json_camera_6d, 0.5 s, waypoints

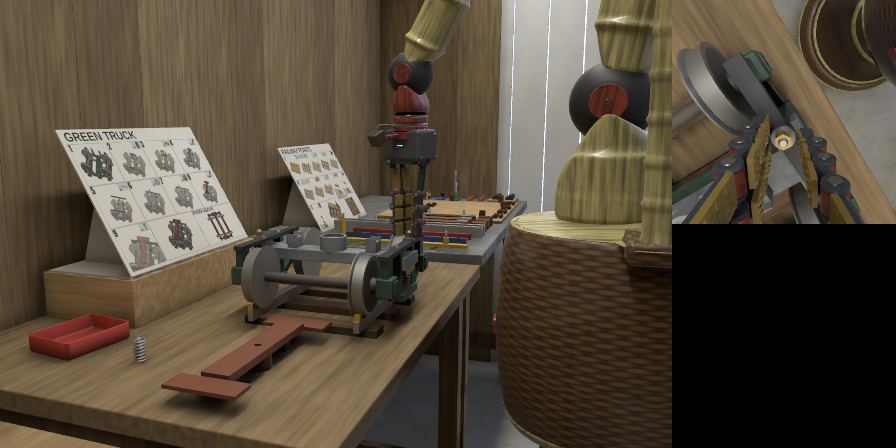R 139 3 1196, 1 99 16, 62 12 -78, 24. Base. Camera 364, -1 -99 -16
{"arm": {"position": [0.139, 0.003, 1.196], "rotation": [0.784, -0.108, 0.611, 0.620, 0.116, -0.776], "gripper": 0.024}, "base": [0.000, 0.000, 0.000]}

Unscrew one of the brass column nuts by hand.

{"arm": {"position": [0.138, 0.003, 1.196], "rotation": [0.783, -0.109, 0.612, 0.622, 0.113, -0.775], "gripper": 0.007}, "base": [0.000, 0.000, 0.000]}
